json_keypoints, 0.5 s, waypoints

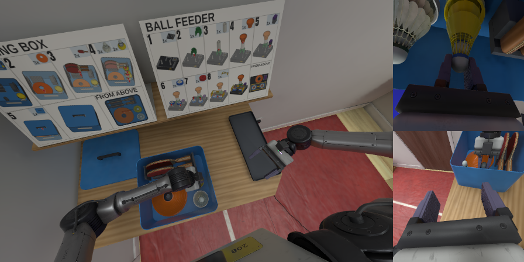R 220 -280 1095, -21 89 -41, 97 23 0, 78. L 272 -53 931, -6 -44 -90, 99 -13 -1, 25. Base. Head -21 67. Camera 215 -21 1654, 37 -14 -92, -35 -94 0
{"right": {"points": [245.8, -386.4, 1144.6, 172.5, -291.6, 1095.4, 267.5, -268.6, 1095.2]}, "left": {"points": [280.1, -0.2, 1038.9, 294.8, -56.0, 931.2, 249.9, -50.2, 931.6]}, "base": [0.0, 0.0, 0.000], "head": [-0.359, 1.162]}

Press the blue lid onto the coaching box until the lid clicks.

{"right": {"points": [245.6, -386.5, 1144.7, 172.4, -291.6, 1095.4, 267.5, -268.8, 1095.2]}, "left": {"points": [280.0, -0.3, 1037.9, 300.2, -56.7, 930.2, 244.4, -49.5, 930.6]}}
